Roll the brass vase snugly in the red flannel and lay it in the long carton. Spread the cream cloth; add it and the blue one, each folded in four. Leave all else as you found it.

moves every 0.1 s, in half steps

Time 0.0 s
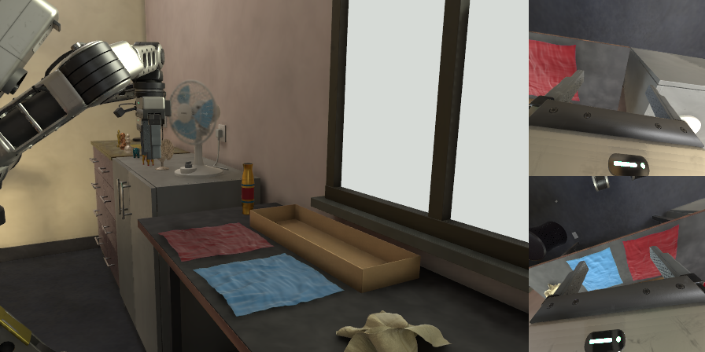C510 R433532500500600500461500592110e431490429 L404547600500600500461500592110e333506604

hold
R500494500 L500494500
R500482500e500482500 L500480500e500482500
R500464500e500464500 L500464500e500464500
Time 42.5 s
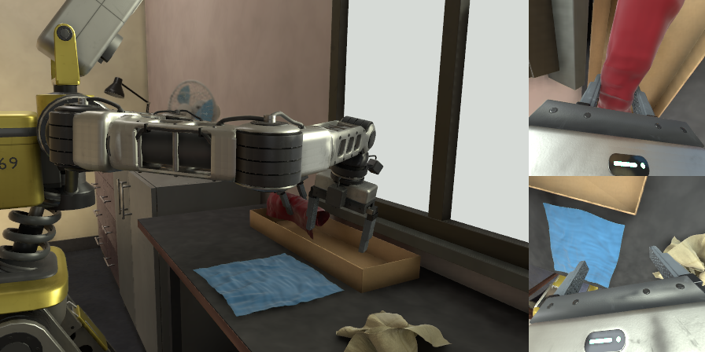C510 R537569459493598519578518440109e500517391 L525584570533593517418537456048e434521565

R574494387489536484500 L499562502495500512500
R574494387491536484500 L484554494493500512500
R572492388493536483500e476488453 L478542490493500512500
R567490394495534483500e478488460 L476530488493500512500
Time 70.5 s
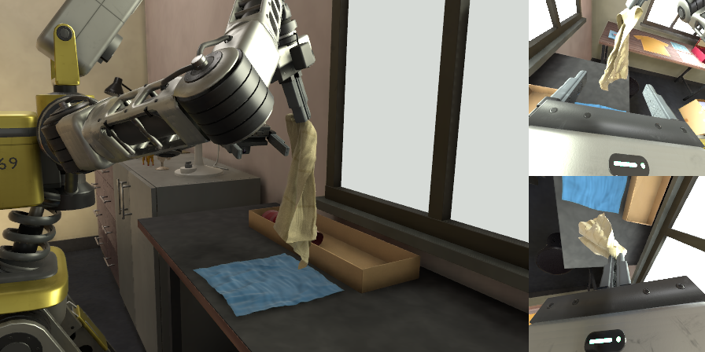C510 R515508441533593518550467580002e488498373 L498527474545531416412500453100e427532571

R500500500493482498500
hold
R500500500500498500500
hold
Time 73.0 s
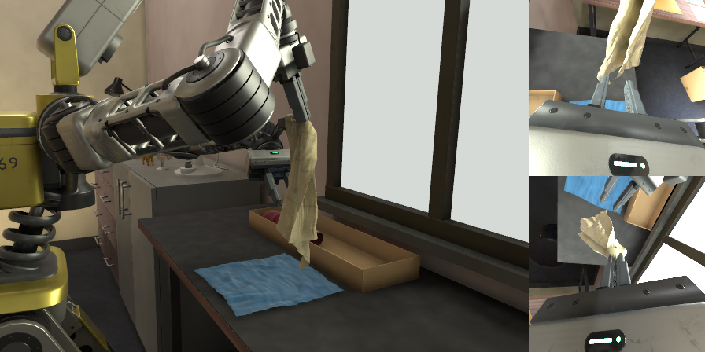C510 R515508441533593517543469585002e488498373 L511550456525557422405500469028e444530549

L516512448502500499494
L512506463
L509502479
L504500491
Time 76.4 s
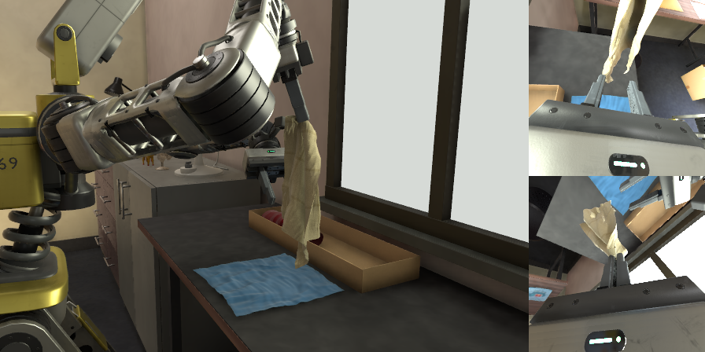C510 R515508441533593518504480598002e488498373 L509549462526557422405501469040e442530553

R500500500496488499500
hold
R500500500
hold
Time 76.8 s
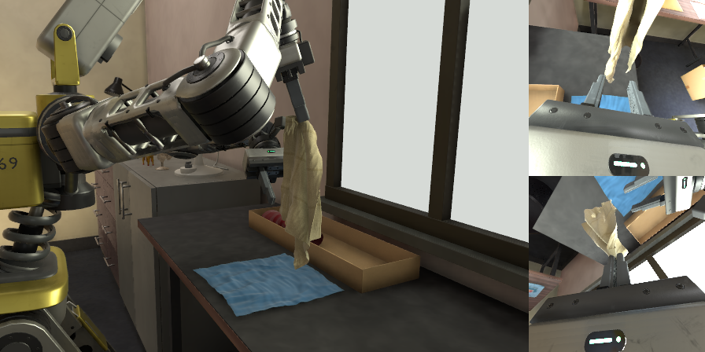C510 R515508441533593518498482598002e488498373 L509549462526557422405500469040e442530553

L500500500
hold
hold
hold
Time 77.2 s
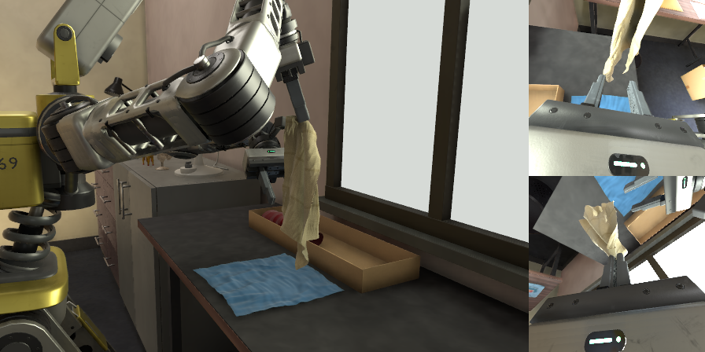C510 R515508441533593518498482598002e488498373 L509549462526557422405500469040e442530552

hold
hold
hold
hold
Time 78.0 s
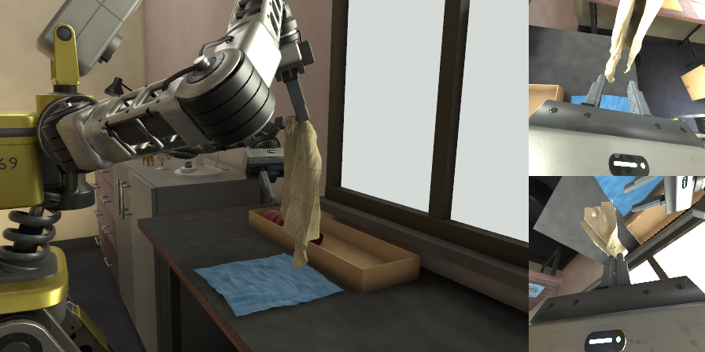C510 R515508441533593518498482598002e488498373 L509549462526557422405500469040e442530553

hold
hold
hold
hold
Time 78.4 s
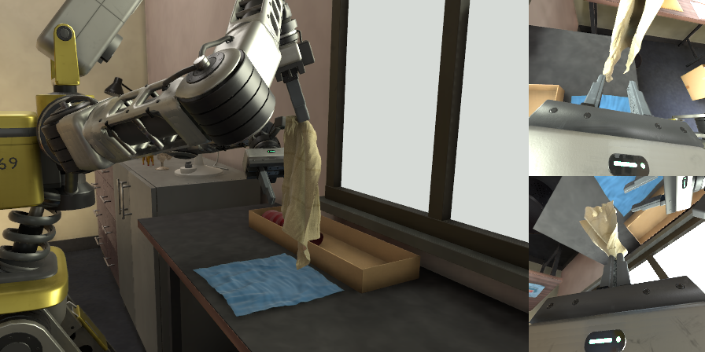C510 R515508441533593518498482598002e488498373 L509549462526557422405500469040e442530553

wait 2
L497500497500502500500
L496500493500504500497
L492502488500506500500
L489502482500508500497
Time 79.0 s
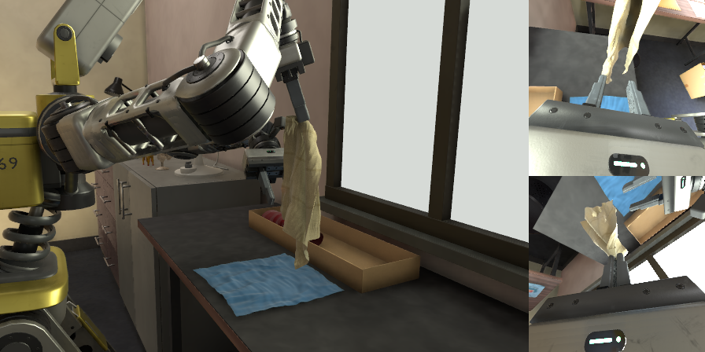C510 R515508441533593518498482598002e488498373 L508549460524557422404500471037e443531552

L491504476500510500500
L495504468500508500500
L500506456
L507508450500502500500
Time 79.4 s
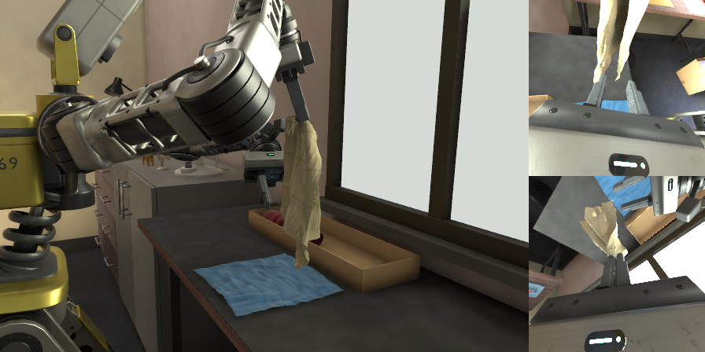C510 R515508441533593518498482598002e488498373 L507550454519557420403500477036e445531547

L510508454
L509506464500500500487
L506504477
L504502491
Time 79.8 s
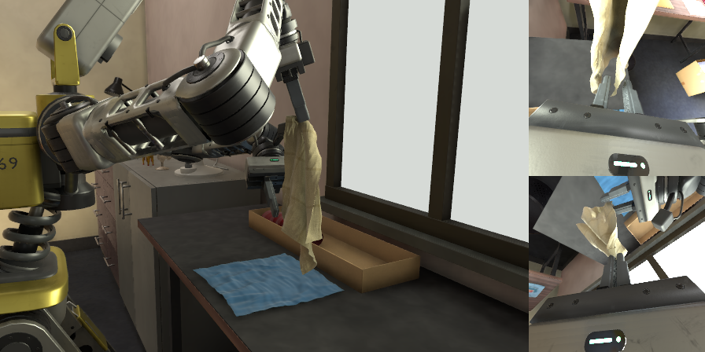C510 R515508441533593518498482598002e488498373 L508552446519558420403500477023e448531540

L501500498
hold
L500500500500500500485
hold
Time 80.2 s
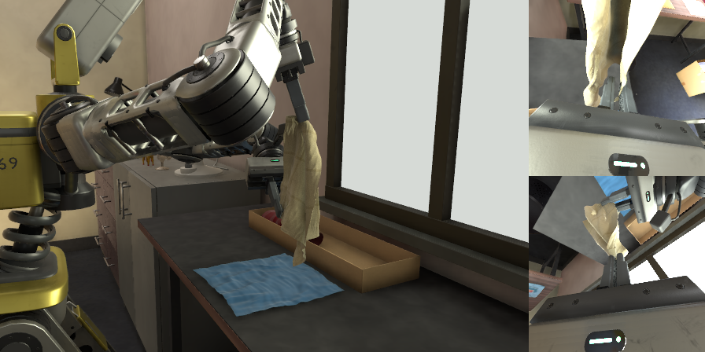C510 R515508441533593518498482598002e488498373 L509552445519558420403500477006e448531540

hold
hold
L500500500500500500495
hold
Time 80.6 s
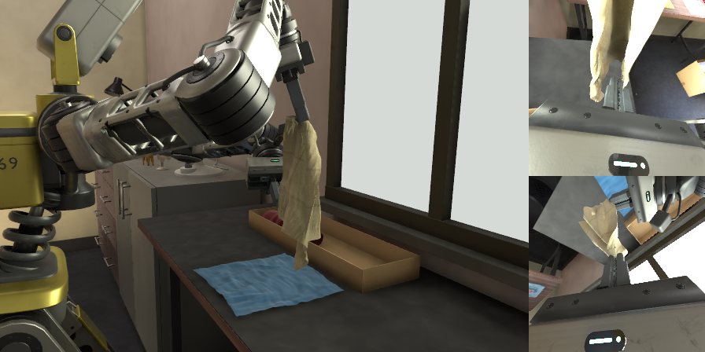C510 R515508441533593518498482598002e488498373 L509552445519558420403500477002e448531540

hold
hold
hold
hold
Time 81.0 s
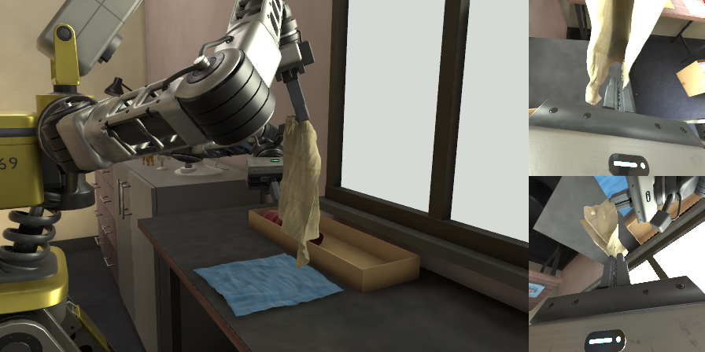C510 R515508441533593518498482598002e488498373 L509552445519558420403500477002e448531540

hold
hold
hold
hold
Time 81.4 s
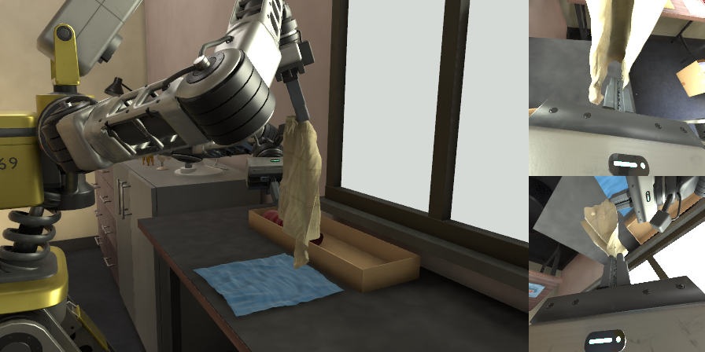C510 R515508441533593518498482598002e488498373 L509552445519558420403500477002e448531540

hold
hold
hold
hold
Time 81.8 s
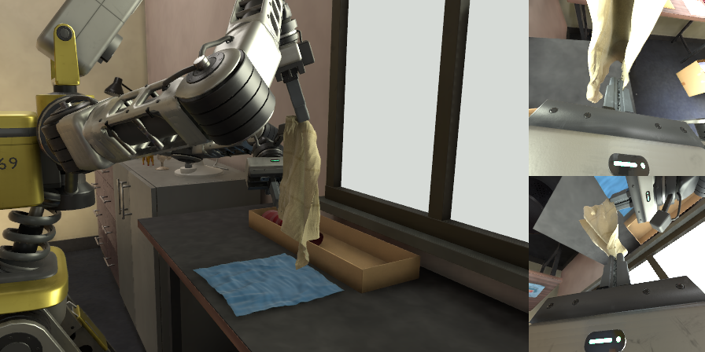C510 R515508441533593518498482598002e488498373 L509552445519558420403500477002e448531540

hold
hold
hold
hold
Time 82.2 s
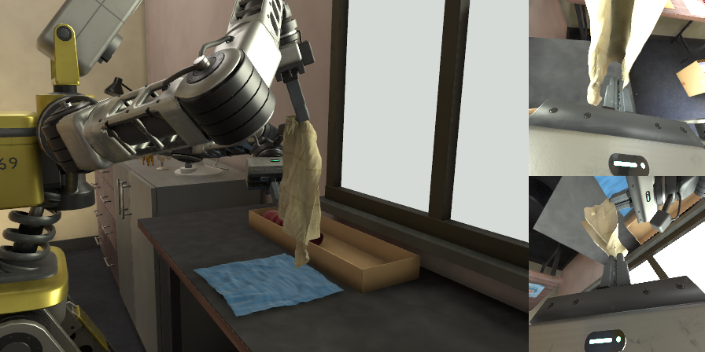C510 R515508441533593518498482598002e488498373 L509552445519558420403500477002e448531540

hold
hold
hold
hold
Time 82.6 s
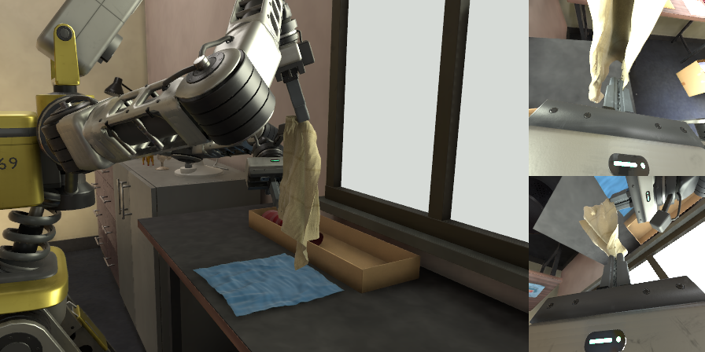C510 R515508441533593518498482598002e488498373 L509552445519558420403500477002e448531540

hold
hold
hold
hold
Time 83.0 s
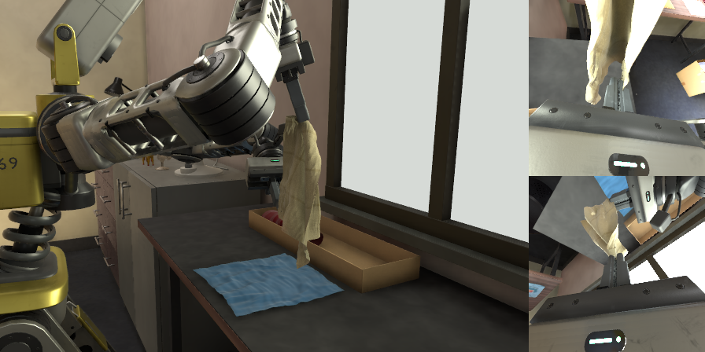C510 R515508441533593518498482598002e488498373 L509552445519558420403500477002e448531540

hold
hold
hold
hold
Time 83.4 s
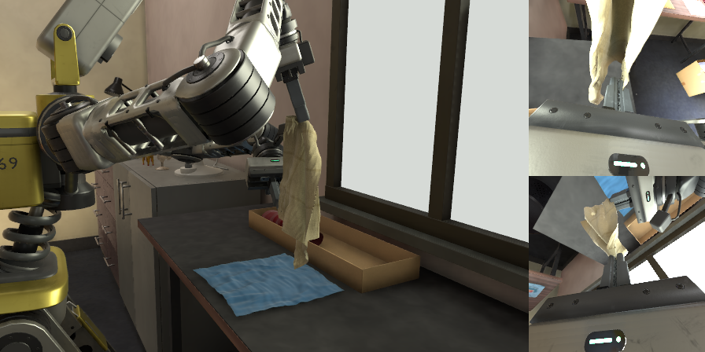C510 R515508441533593518498482598002e488498373 L509552445519558420403500477002e448531540

hold
hold
hold
hold
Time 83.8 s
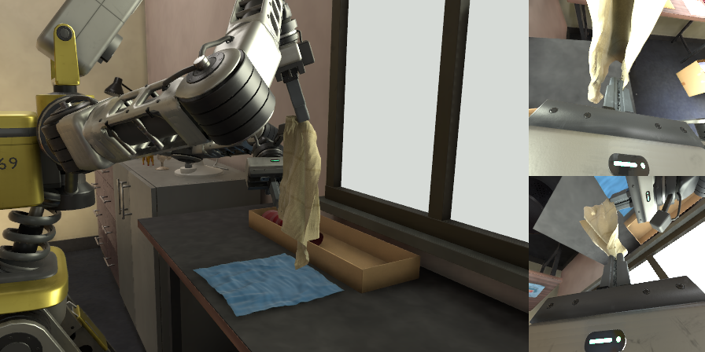C510 R515508441533593518498482598002e488498373 L509552445519558420403500477002e448531540

R495502504503508503500 L490496515504500501500
R488508510505520509500 L477492536509498504500
R478514519506534515500e505488511 L462484563516496506500
R472518525510548522500e501478510 L449478585521494509500
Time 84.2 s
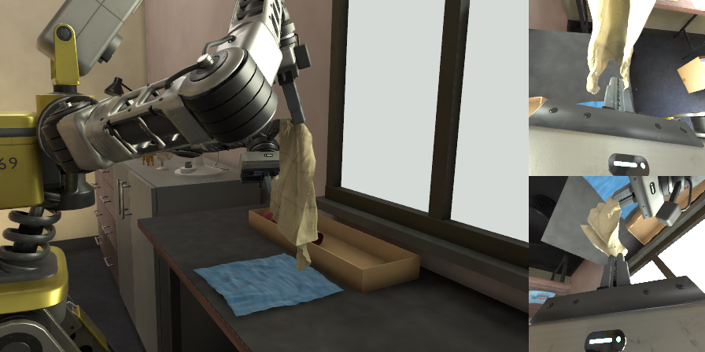C510 R513510443529594516513479597002e489497374 L504550452519563425403500475002e446527547

R466520528513556525500e504482513 L439476600526494509500
R465522531514558527500e507488517 L434476606530494510500
R462526534512558528500 L433474608530494510500e452438572
R455526538511556526500 L429476608527494509500
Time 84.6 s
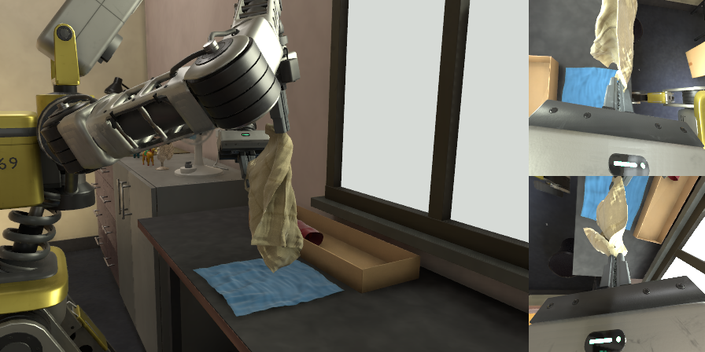C510 R507514449519597515551477583002e490494378 L492545472518576438404499471002e437516563

R441528550511550524500 L423478603523494508500
R430532559510544520500 L418482598521494509500
R421534566509540518500 L415486595519496509500
R414536570509536516500 L410488594517496508500
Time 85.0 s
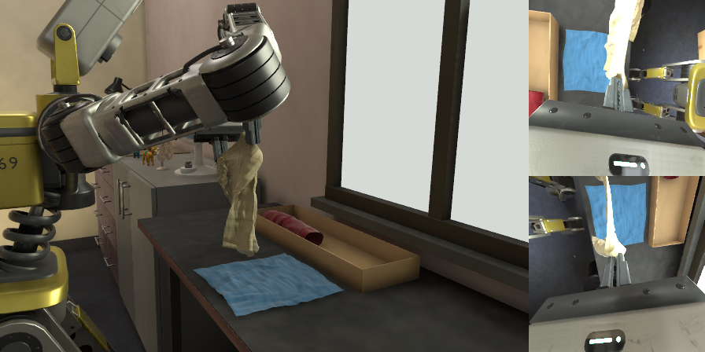C510 R491521462507598518582484555002e494493385 L473541496516587454406499466002e421509577

R411538573509534516500 L410488594517496508500
R411538573509536516500 L410490592519496507500
R413536573509536516500 L410488592518496505500e394486538
R411536575509534516500 L408490593516496506500e388490530
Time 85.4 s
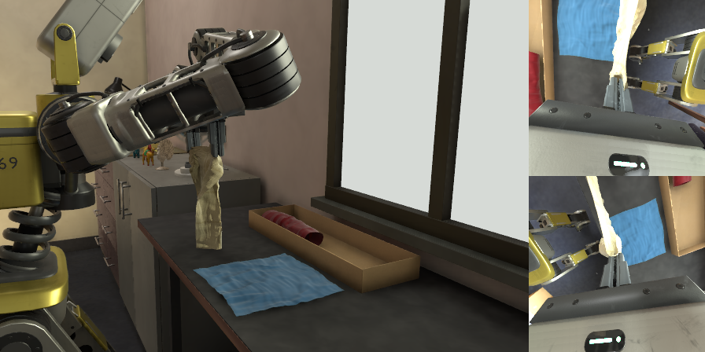C510 R472530477501597523595492531002e498489399 L454538515514593465407500462002e400506587

R411540573506530515500 L409498588513498509500e388502522
R411546567504526515500 L409508582511498509500e385510512
R411554561502518514500 L409528569505498511500
R413564554498510513500 L412552556499500511500
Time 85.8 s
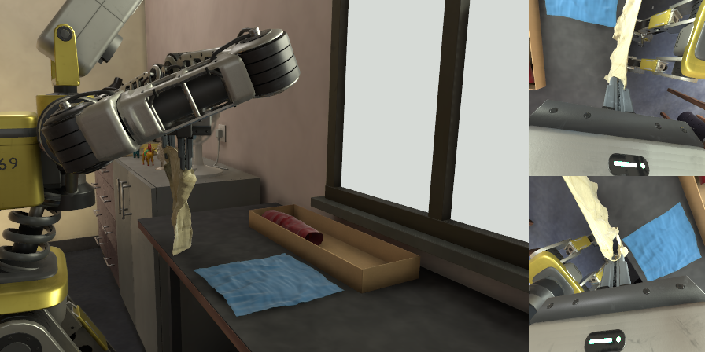C510 R452539492495597525599502512002e499486420 L434540533509596473408497460002e375509590

R430580541496504514500 L430576541496500514500
R452594528496500514500 L450594529494500514500
R475610515494500514500 L474608518494500514500
R491620511493500512500 L491616511495500512500
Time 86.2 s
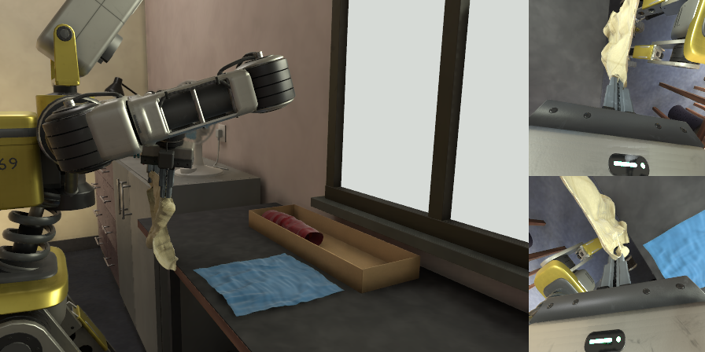C510 R441556498487597522599511510002e499495436 L423557539501595469409488461002e358514587

R506624513e507572525 L506620513498500507500
R518620520e505566519 L516618520
R536610531506498492500e498560521 L535608534504498491500
R556596544510498483500e497546520 L553594547510498483500
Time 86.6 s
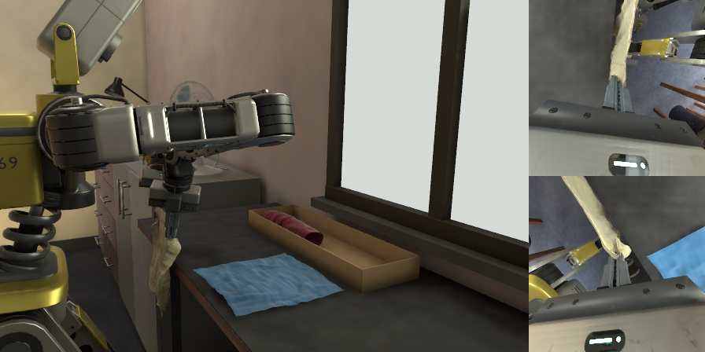C510 R444584502484597520598514510002e500510441 L426585543498595468409485461002e361519588

R578572557511500480500e496530516 L575570558511500480500
R595550563511500480500 L593546563511500480500
R607532563506500486500 L606526566
R614516563504500493500 L612512564504498493500e585512505
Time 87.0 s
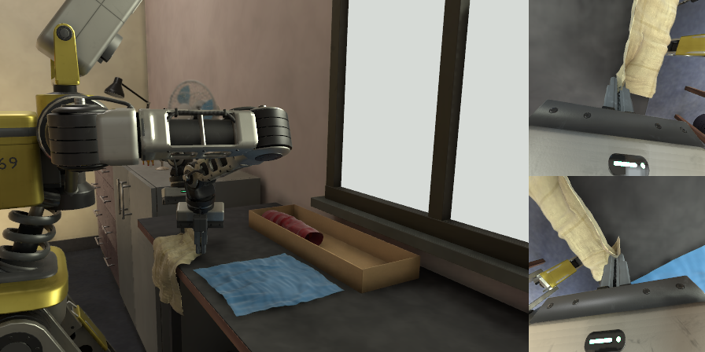C510 R462596515495596526599502511002e499515444 L444597556509596474408498461002e372524589

R617510560 L615506561e589514500
R616508558 L613504560e591516493
R611508556 L605506555e592516486
R603508550 L598504551
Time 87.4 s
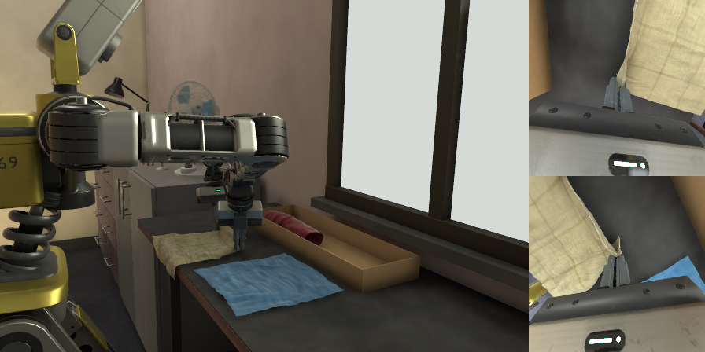C510 R485598528496596527599501510002e498519447 L467598569510596474408499460002e392527588

R577504536 L571502536
R550502521 L544500523
R526500509 L520500511
hold
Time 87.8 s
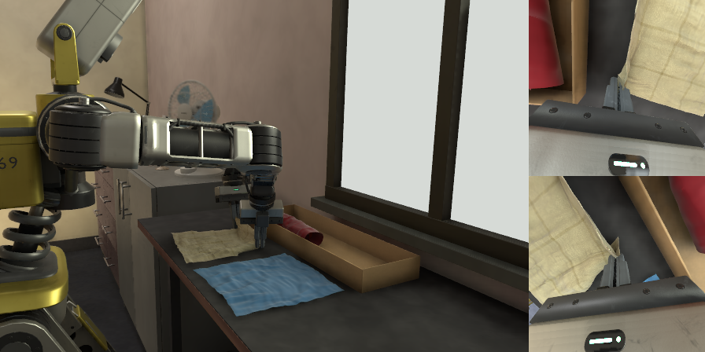C510 R496599534496596527599501511002e496523450 L478599574511596475408500460002e402529585

R504500499499500498500 L501500502
hold
hold
hold
R502502499 L498502501
